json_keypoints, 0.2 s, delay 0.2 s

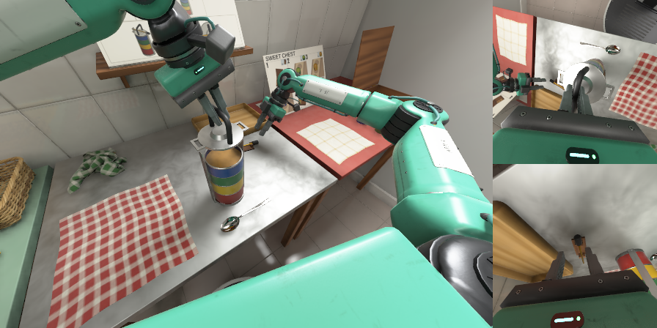R 668 -255 77, -2 50 -87, -100 -5 0, 41. L 440 -67 302, 11 -32 -94, -31 89 -34, 11. Base. Camera 132 -26 483, 65 -21 -73, -30 -95 0
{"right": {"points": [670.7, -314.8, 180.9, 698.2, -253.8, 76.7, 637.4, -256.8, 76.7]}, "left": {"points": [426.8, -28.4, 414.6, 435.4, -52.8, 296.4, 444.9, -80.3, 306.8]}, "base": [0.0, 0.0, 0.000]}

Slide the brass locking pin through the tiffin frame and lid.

{"right": {"points": [670.5, -315.0, 177.8, 698.2, -254.4, 73.5, 637.4, -257.3, 73.4]}, "left": {"points": [405.9, -40.3, 408.0, 415.3, -70.5, 291.8, 421.1, -88.4, 298.7]}, "base": [-0.2, -0.1, 0.000]}
